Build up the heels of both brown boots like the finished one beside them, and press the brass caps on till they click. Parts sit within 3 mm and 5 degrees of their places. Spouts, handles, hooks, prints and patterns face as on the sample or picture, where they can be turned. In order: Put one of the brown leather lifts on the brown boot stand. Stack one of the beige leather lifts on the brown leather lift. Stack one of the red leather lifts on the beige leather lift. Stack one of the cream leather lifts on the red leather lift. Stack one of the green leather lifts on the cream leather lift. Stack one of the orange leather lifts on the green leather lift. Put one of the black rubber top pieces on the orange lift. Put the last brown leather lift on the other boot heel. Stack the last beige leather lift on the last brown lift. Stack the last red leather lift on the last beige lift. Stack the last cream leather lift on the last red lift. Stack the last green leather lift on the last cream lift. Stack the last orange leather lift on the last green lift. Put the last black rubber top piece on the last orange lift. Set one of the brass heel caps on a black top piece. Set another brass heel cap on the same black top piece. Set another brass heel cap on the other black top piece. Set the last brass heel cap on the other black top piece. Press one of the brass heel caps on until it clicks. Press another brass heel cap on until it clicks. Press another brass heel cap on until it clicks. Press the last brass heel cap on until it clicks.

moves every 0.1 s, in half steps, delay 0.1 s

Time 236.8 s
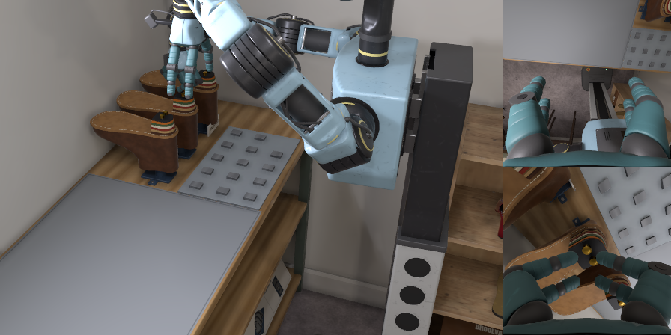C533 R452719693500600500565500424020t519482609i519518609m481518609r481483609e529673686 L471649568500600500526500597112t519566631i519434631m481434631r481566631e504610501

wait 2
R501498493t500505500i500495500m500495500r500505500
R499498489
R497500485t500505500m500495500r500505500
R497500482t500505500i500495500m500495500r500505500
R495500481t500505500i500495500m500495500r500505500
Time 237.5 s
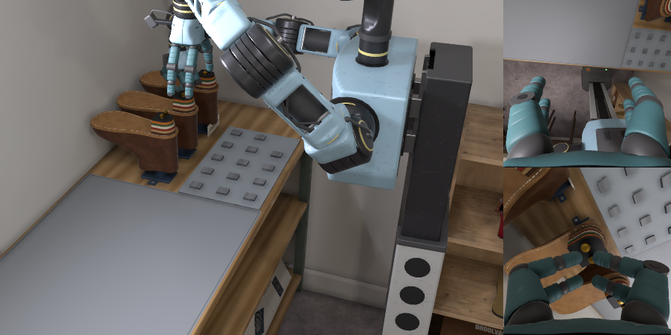C533 R452719692500600500565500424010t519487609i519514609m481513609r481487609e528673686 L471649568500600500526500597112t519566631i519434631m481434631r481566631e504610501

R495500481t500505500m500495500r500505500
R497502482t500505500i500495500m500495500r500505500
R496504483t500504500i500495500m500495500r500505500
R499510486t500503500
R499516489t500502499i500498499m500497498r500503498
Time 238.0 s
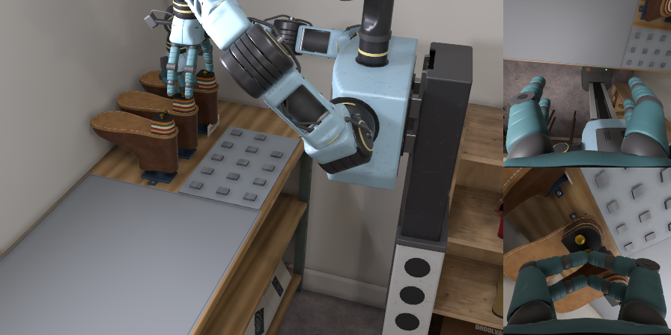C533 R451719689500600500565500424000t519494609i519507609m481507610r481493610e527673685 L471649568500600500526500597112t519566631i519434631m481434631r481566631e504610501

R501518493i500497498m500497497r500503497
R500520497t500502498r500504497
R500520500m500497498
R500522500t500503499i500496497m500495497r500505497
R500528500
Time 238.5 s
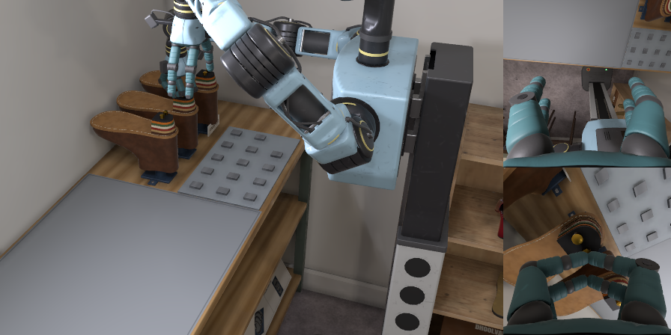C533 R450722688500600500565500424000t519495608i519507608m481506609r481494609e527674684 L471649568500600500526500597112t519566631i519434631m481434631r481566631e504610501

R499530502
R499534504
R499538504
R499538504
hold
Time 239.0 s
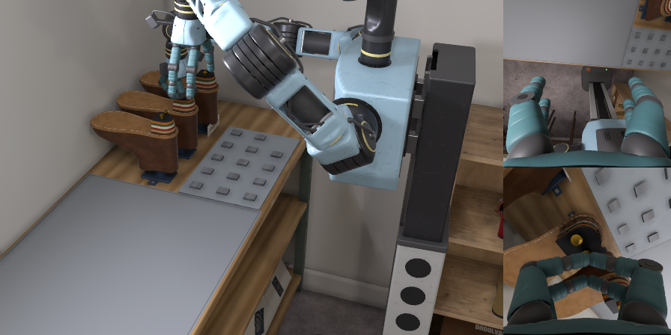C533 R450723688500600501565501424000t519497605i519508605m481506609r481494609e526674683 L471649567500600500526500597112t519566631i519434631m481434631r481566631e504610501

hold
hold
R499516504
R501498506
R506482515
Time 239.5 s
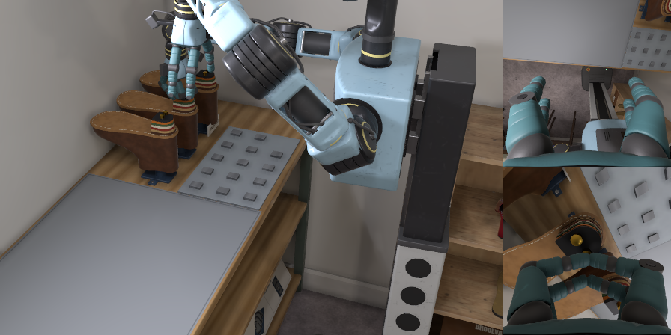C533 R450723688501600502565501424000t519497604i519508605m481506609r481494609e525674682 L471649567500600500526500597112t519566631i519434631m481434631r481566631e504611501

R512472526i500495501
R516478531
R518492528i500494498
R514506517t500502498i500494497m500494496r500506496
R509516508t500503498i500494496
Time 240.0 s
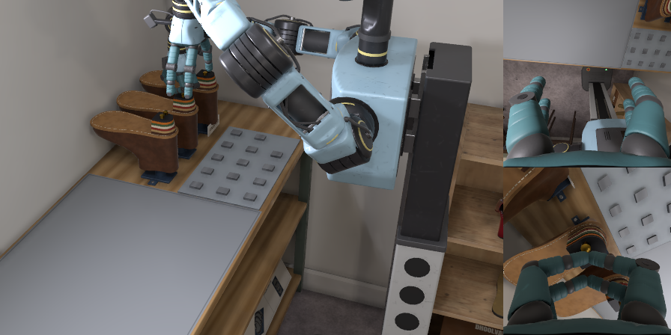C533 R452721692500600500565500424000t519496609i519507609m481506609r481494609e528673685 L471649568500600500526500597112t519566631i519434631m481434631r481566631e504611501

R502520501t500504497i500493495m500493495r500507495
R500522500
R499528502t500502499i500496498m500495497r500504497
R499532502
R497536503
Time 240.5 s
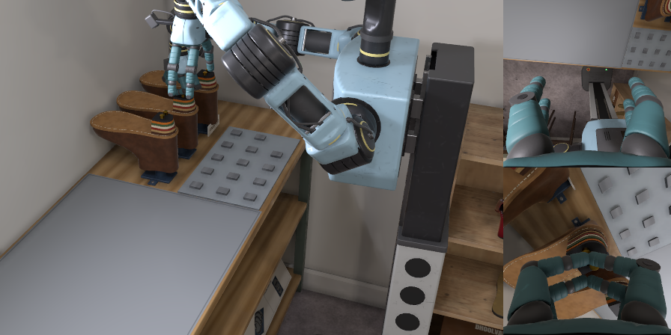C533 R452722693500600501565501424000t519497606i519508607m481506609r481494609e528674686 L471649567500600500526500597112t519566631i519434631m481434631r481566631e504610501

R499540504
hold
R499536504
hold
hold
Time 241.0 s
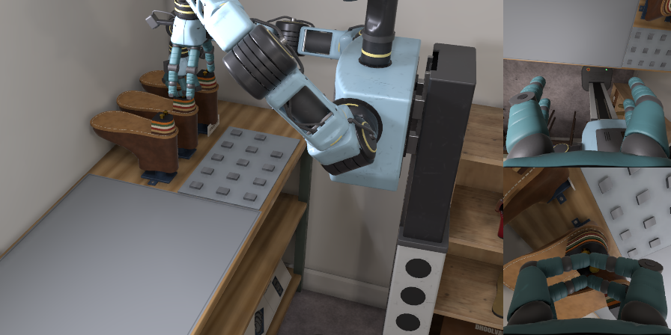C533 R452724693500600501565501424000t519497604i519508605m481506609r481494609e527674685 L471649567500600500526500597112t519566631i519434631m481434631r481566631e504610501

R499514504
R497496500
R492480488
R487470469
R478470435
R474476406r500505497
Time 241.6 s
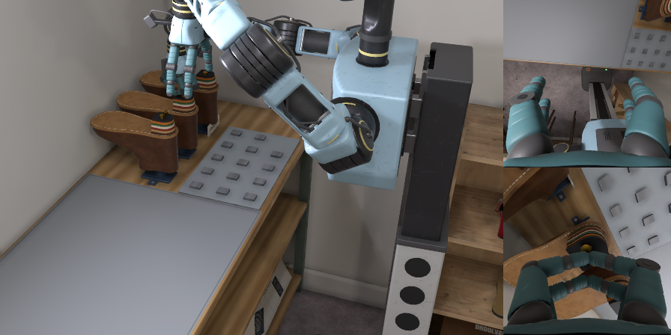C533 R451721691500600500565500424000t519496608i519508609m481506609r481494609e527674684 L470649568500600500526500597112t519566631i519434631m481434631r481566631e504611501

R470486386t500503498i500494496m500494496r500506496
R468494379
R465498382i500493495m500493495r500507495
R466502388t500504497
R475506411i500492495m500492494r500508494
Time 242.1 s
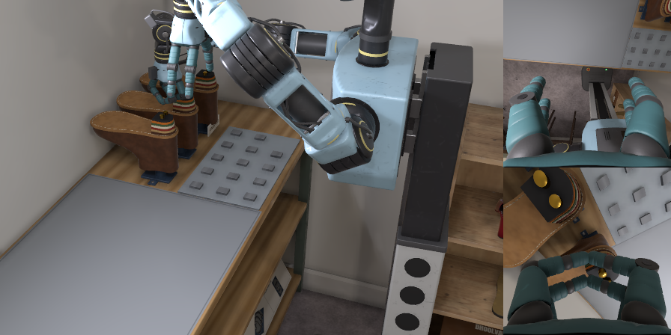C533 R444719670500600500565500424000t519496609i519507609m481506609r481494609e521673677 L471649568500600500526500597112t519566631i519434631m481434631r481566631e504610501

R484514438t500502499i500496498m500496498r500504498
R493518465t500500499i500498498m500498498r500502498
R497522485i500499498
R500522497t500500499m500498498r500502498
R500522500m500498498r500502498
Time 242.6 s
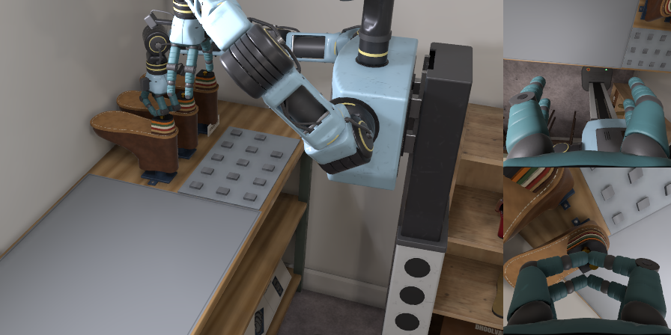C533 R441722660500600500565500424000t519495608i519508609m481506609r481494609e517674671 L471649568500600500526500597112t519566631i519434631m481434631r481566631e504610501

R500526500t500501500i500496498m500496497r500504497
R499530502t500502501
R497536503
R497538503
R499536504
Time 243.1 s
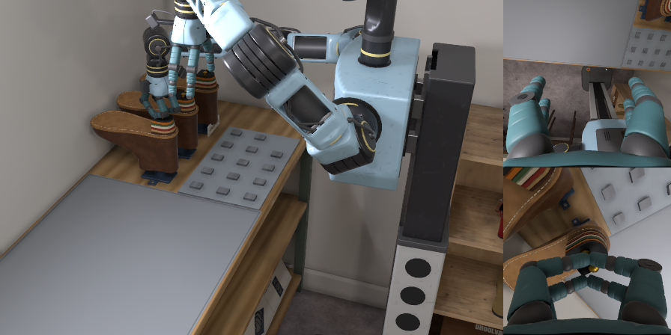C533 R441723660500600501565501424000t519497605i519508606m481506609r481494609e516674669 L471649567500600500526500597112t519566631i519434631m481434631r481566631e504610501

Rt500501503i500495500m500495497r500505497
hold
hold
R499530507
hold
